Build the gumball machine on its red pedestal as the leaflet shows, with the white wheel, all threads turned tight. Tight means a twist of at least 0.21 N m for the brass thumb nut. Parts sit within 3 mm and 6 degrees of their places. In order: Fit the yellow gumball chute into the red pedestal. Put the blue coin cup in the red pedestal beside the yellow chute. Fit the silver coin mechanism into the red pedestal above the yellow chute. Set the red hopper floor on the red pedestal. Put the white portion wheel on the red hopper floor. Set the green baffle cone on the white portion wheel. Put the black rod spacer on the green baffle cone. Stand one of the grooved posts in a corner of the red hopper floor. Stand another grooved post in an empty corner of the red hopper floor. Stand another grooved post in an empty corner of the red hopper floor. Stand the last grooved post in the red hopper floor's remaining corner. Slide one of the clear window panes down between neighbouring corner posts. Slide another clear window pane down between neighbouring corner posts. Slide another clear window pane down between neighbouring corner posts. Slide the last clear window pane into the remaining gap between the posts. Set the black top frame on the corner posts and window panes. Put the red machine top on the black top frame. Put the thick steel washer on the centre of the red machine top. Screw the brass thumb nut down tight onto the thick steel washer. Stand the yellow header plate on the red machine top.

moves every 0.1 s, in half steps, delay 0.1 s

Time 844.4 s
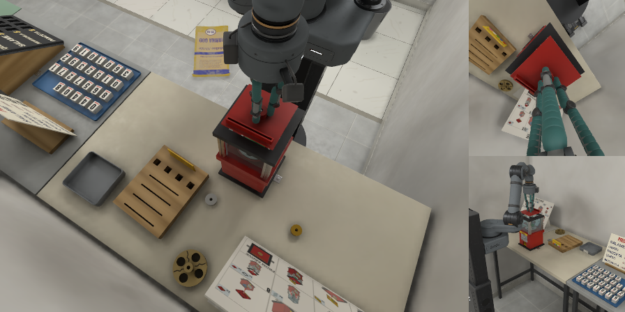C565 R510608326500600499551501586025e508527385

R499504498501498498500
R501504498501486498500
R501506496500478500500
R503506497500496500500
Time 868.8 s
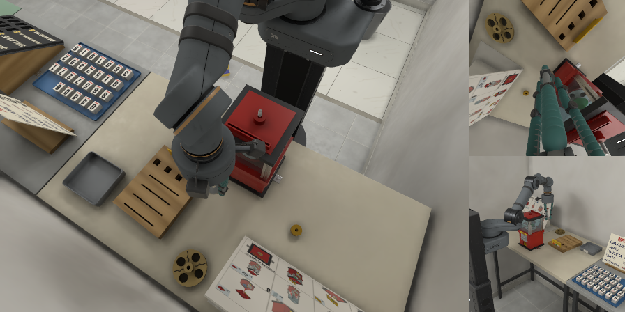C565 R487626295500600499419501559033e499546353

R550410522502482501500
R552416529502482501500
R553424540502480499500
R554430551502480499500
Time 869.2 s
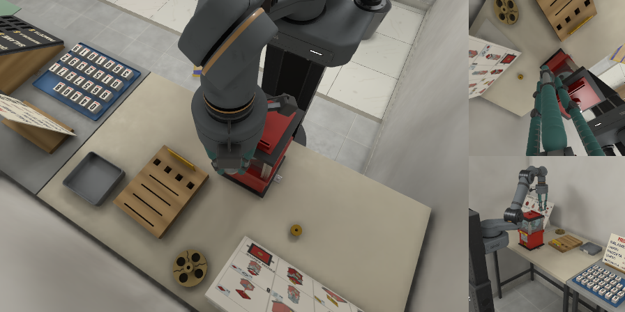C565 R497610301500600499412500548033e506536360

R554442567502480501500
R550456581502482501500e515466579
R539478584502482499500
R527498580502484499500
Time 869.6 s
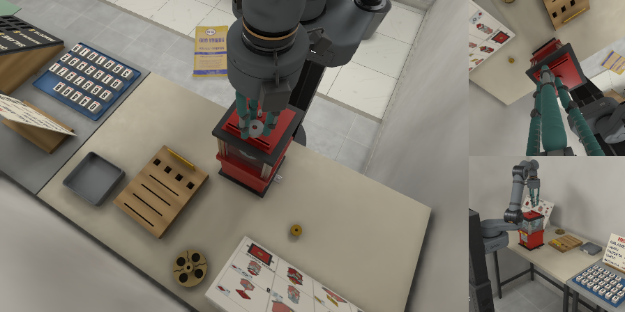C565 R508600317499600498406500535033e509528377

R516514561502488499500
R508522538502492499500
R504516516
R501506504
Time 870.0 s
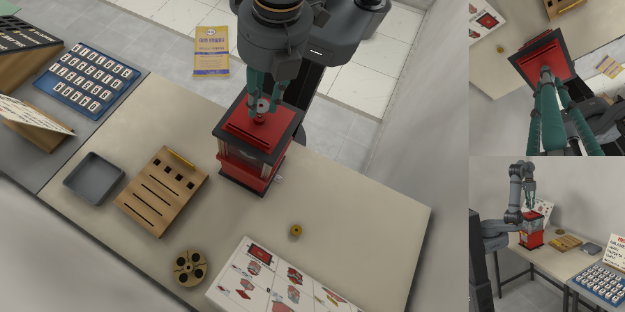C565 R510603326500600499404500528033e509526386

hold
R500500500
hold
hold
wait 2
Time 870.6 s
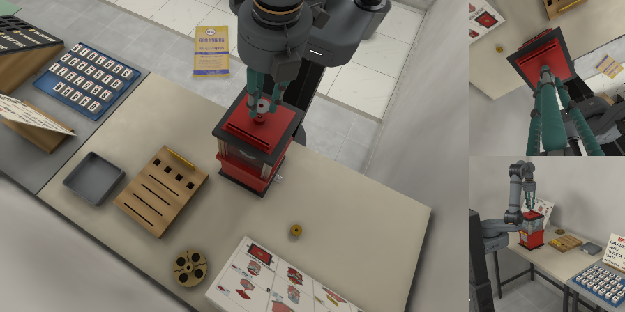C565 R510603326500600499404500528033e509526386

hold
R500504500
R500508500
R500510500498498499500
R500508500
R499508502
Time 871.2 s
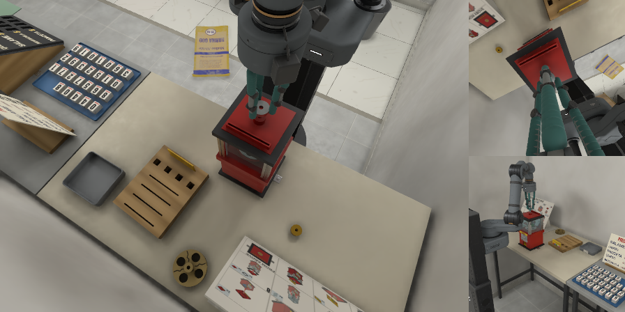C565 R510605326500600499404500528033e509526386

R502508501
hold
R500500500
hold
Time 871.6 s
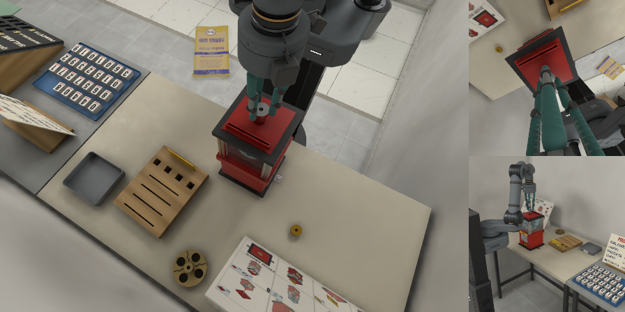C565 R510606326500600499404500528033e509526386

hold
R500510500
R500520500
R500518500
R500510500
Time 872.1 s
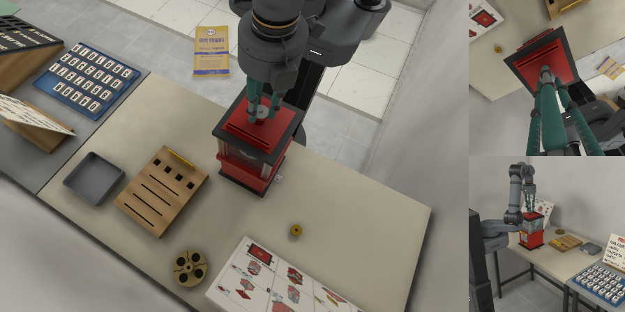C565 R510609326500600499404500528033e509526386

R500508500
R500506500
R500504500
hold
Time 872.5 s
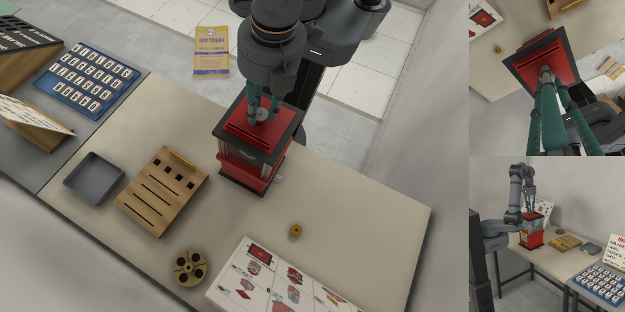C565 R510611326500600499404500528033e509526386

hold
R500500500500500500513
hold
hold
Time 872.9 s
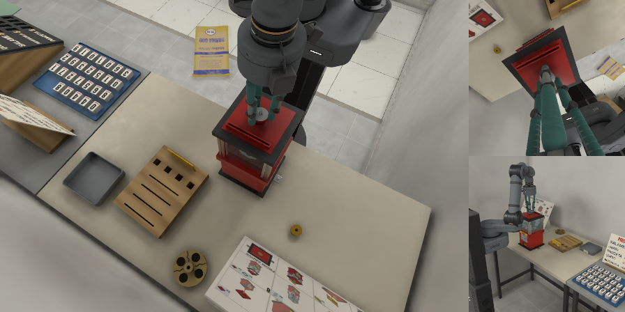C565 R510611326500600499404500528040e509526386

hold
R500496500
R500478500
R501456498500500500504
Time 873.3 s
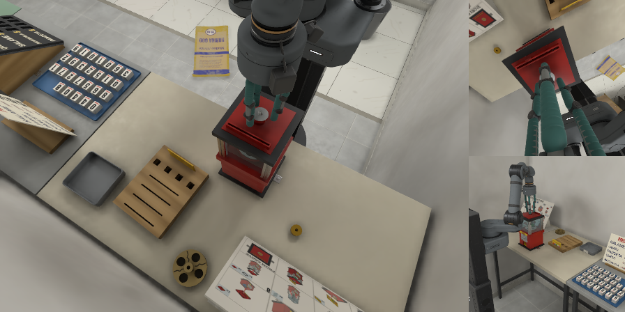C565 R510609326500600499404500528046e509526386

R507442498500494500500
R521440493502488501500
R548462476502480501500
R572490458502474501500
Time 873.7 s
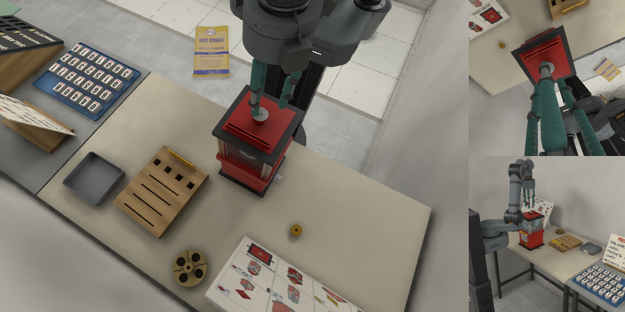C565 R515597324500600498402500519050e511525384

R580522446502472501500
R571544439500472500500
R559556438500470500500
R550564435500470500500
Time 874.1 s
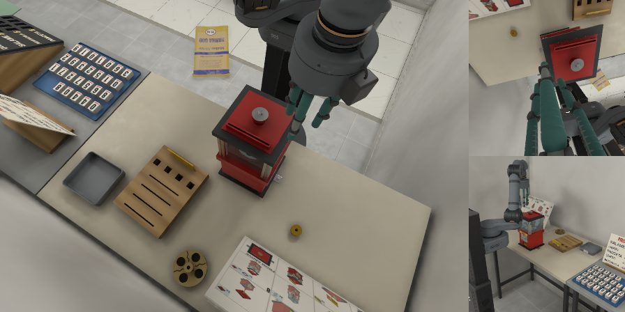C565 R531605311500600500400500497050e519530369

R540570432498472499500
R532574432498472499500e522548436
R521576433498472499500
R516580436499472498500
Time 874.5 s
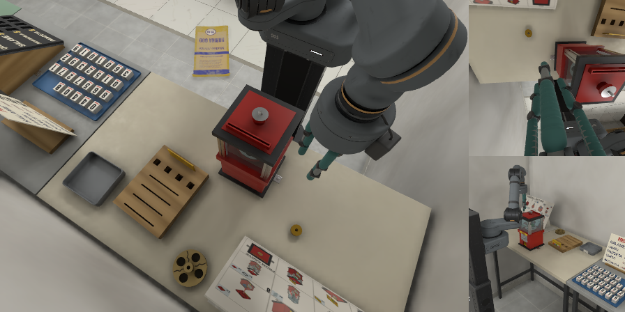C565 R538621297499600501403499475050e526540353

R512584437499472498500
R507588440496470499500
R501590446496470499500
R495592451498472499500
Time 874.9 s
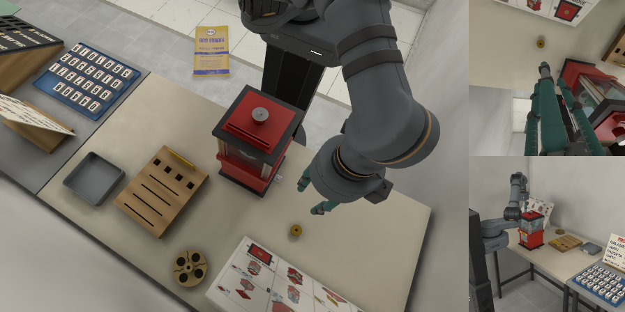C565 R540643283500600501412500452050e529552340

R496596457498472499500
R495598465498472499500
R494594476498474499500
R494586486496476499500
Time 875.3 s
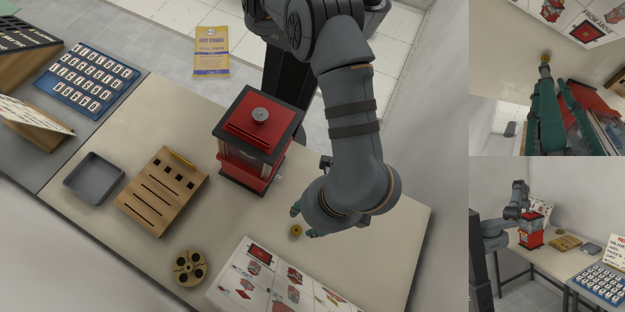C565 R539661277500600502422501437050e531566330

R496566493496484499500e496544491
R497546497498492499500e497532497
R498522499e499514498
R500506500e497506503
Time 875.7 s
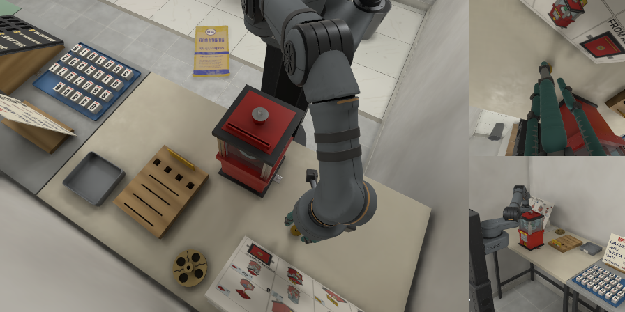C565 R539672276500600501428500431050e530573328

Re497504503
hold
hold
hold
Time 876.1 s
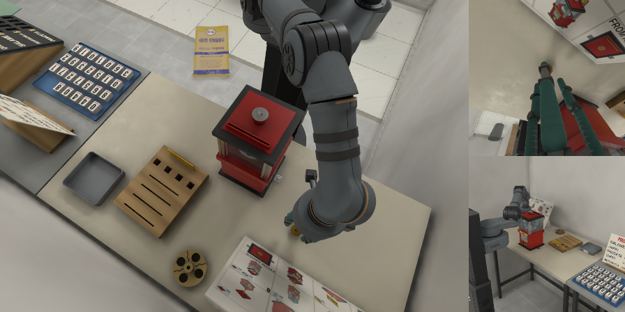C565 R539672276500600500428500431050e530573329

R500500500
hold
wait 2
R499522496
R497544495
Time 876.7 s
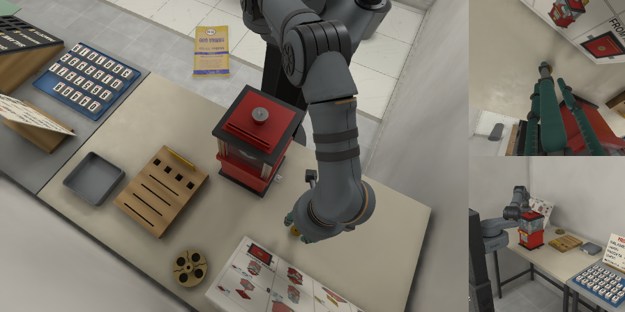C565 R539672275500600500428500431050e530575328

R497548495
R499540498
R500522500
hold
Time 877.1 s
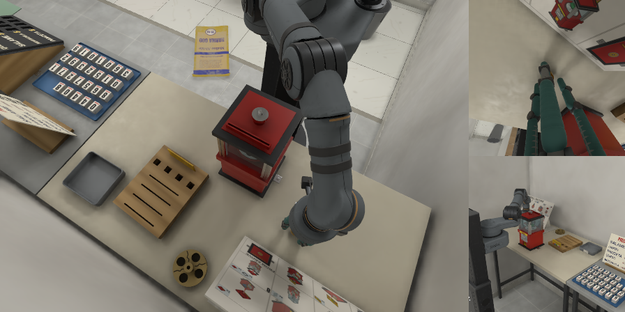C565 R538682275500600501428500431050e530580326

hold
R500500500500500500460
R500500500500500500460
R500500500500500500460
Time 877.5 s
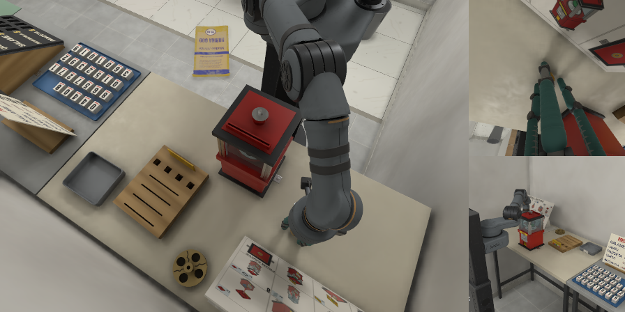C565 R538682275500600500428500431047e530580326

R500500500500500500460
R500500500500500500464
hold
hold
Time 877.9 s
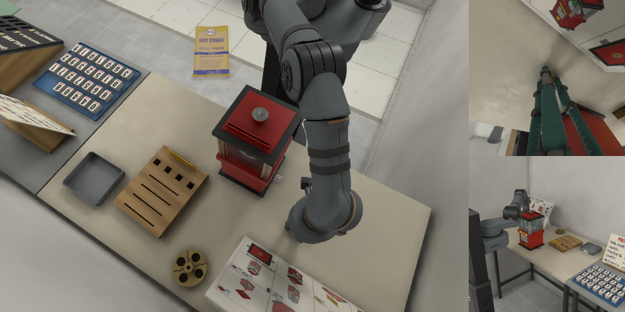C565 R538682275500600500428500431030e530580326

hold
hold
hold
R500476500500498500500
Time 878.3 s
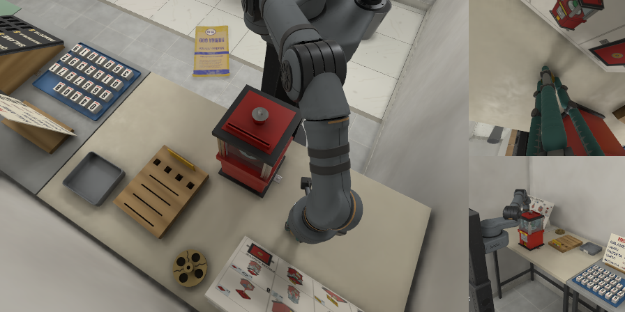C565 R538682275500600500428500431029e530580326

R501450502500494500500
R502428513500484500500
R503414526500476500500
R503406534500470500500
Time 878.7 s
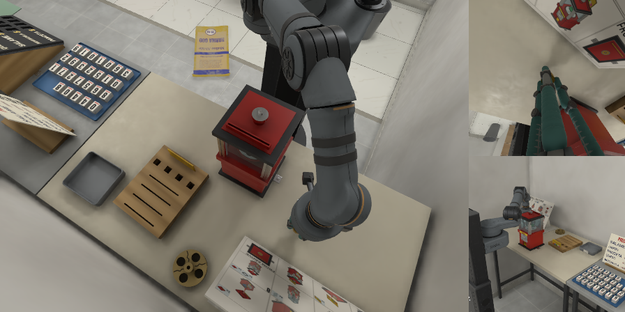C565 R539670276500600499434499425029e530569331

R503406542502470501500
R501406546502470501500
R500408550504468501500
R495410553504468501500
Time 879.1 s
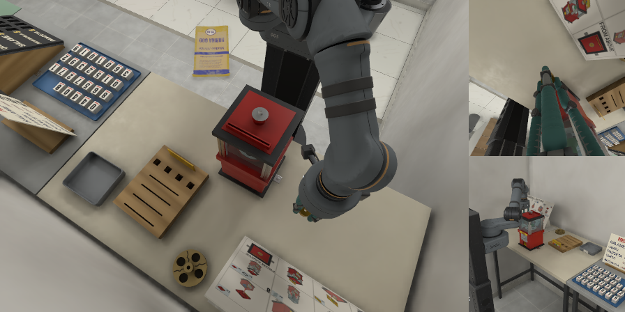C565 R539649286500600498453499412029e528552342

R493412554502468501500e485446560
R488414557502468499500e481450561
R483414560502470499500
R477416558502470501500
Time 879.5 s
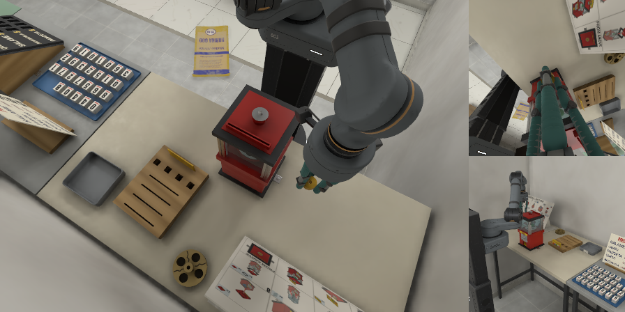C565 R537629298501600499476499403029e523539357

R473420559504468501500
R464424560504468501500
R455430562502468501500
R445438563502470501500
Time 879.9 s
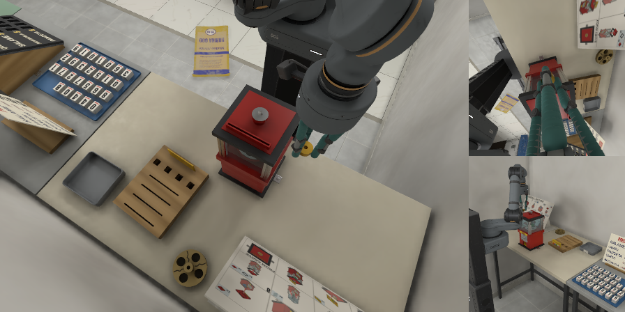C565 R531612311501600499500499400029e518530371

R437446559502470501500
R431462551502472501500
R430480542502474501500
R444500528502480501500
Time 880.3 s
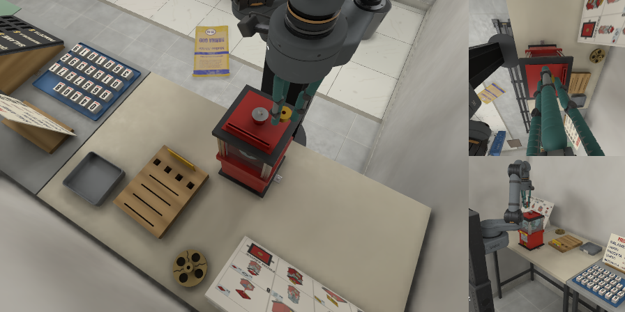C565 R517601323501600498522498403029e511525384

R465512515502486501500
R484510506
hold
hold
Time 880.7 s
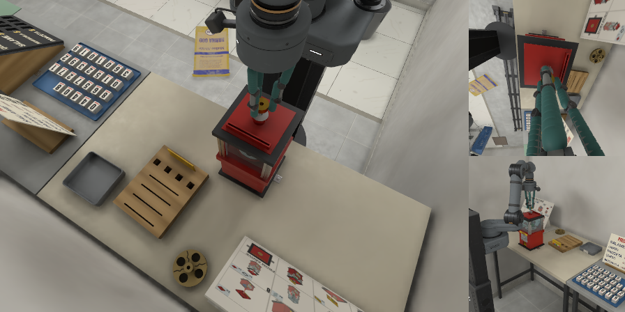C565 R510603326501600499531499405029e509525386

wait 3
R500500500
hold
hold
R500502500500498500500
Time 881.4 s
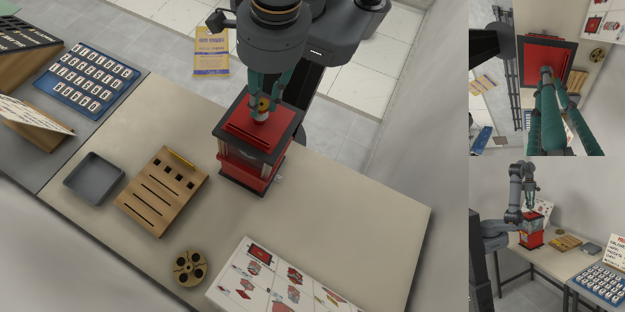C565 R510603326501600499530499405029e509525386

R500506500
R500508500
R500508500
R500508500
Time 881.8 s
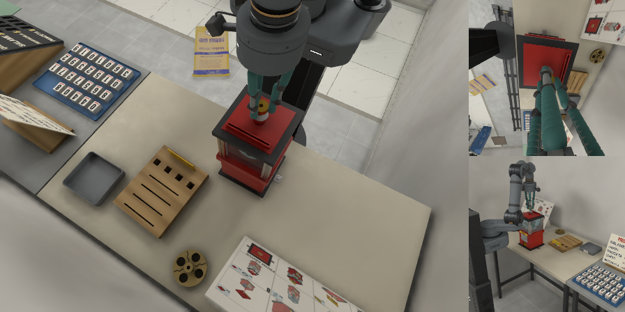C565 R510605326501600499531499405029e509525385

R500508500
hold
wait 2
R500502500
R500506500
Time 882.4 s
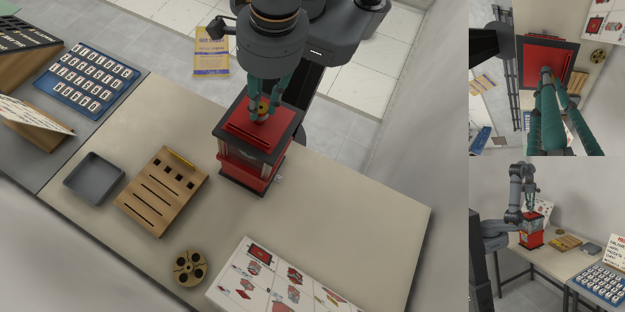C565 R510606326501600499531499405029e509525385

R500508500
R500506500
R498506499
hold
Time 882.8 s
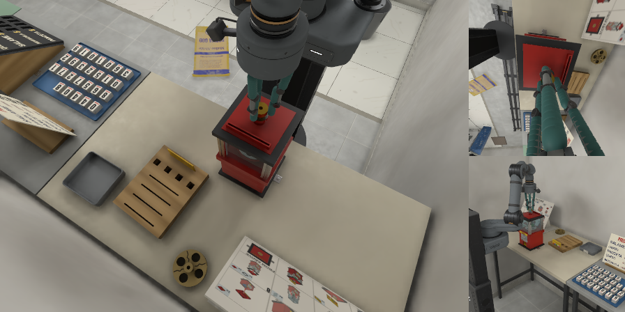C565 R510607326501600499531499405029e509525385

hold
R501504498
hold
R501502498
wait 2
R501502498500544500500
R501502498500590500500
R501502498500606500500
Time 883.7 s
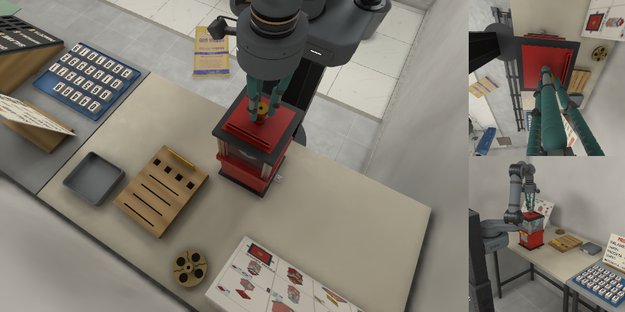C565 R510607326500600499508499400029e509525385

R501502498500606500500
R501502498500606500500
R501502498500606500500e496508501
R501502498501606498500
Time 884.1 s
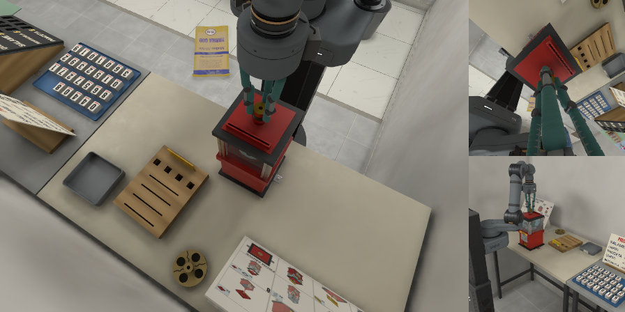C565 R510607326500600499433500425029e509526385

R500502500501606498500
R501502498500608500500
R501502498500608500500
R501502498501606498500
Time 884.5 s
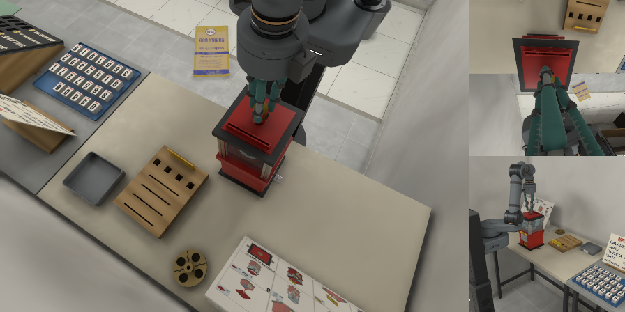C565 R510607326500600499400500498029e509526385

R501502498501606498500
R501502498500606500500
R501502498500606500500
R501502498501606498500
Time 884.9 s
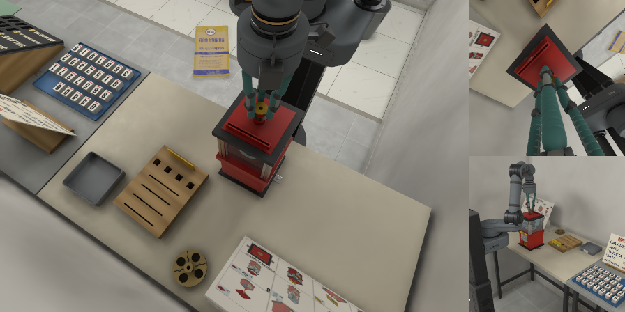C565 R510607326500600500430500571029e509526385

R501502498501606498500
R501502498500606500500
R501502498500606500500
R501502498499608498500
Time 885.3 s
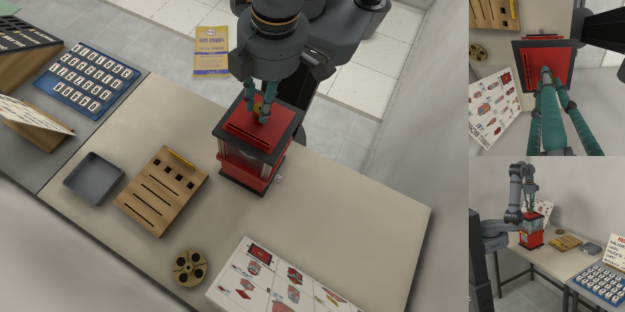C565 R510607326500600500503500600029e509525385

R501502498498606499500
R501500498500606500500
R501500498501606498500
R501500498500606500500e497504503
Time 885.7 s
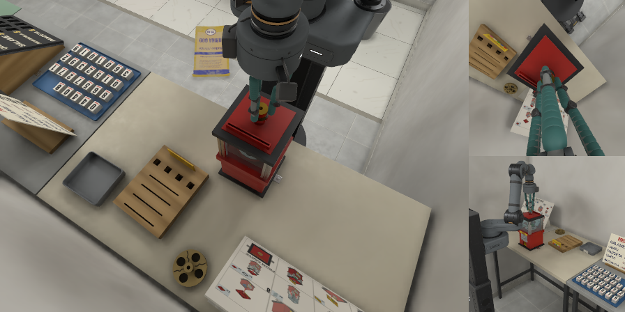C565 R510607326500600499575500566029e509525385

R501500498500600500500
R501500498501562498500
R501500498500520500500
hold
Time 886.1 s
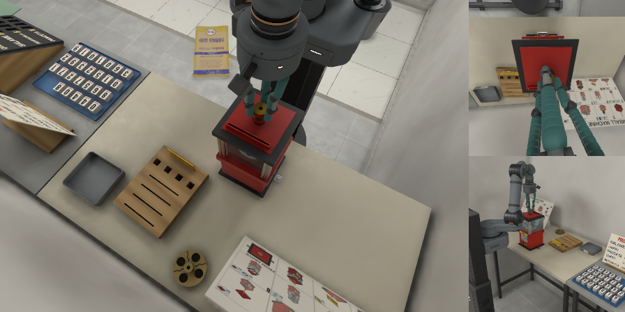C565 R510607326500600500599500515029e509525385

hold
R501500498500500500511
hold
hold
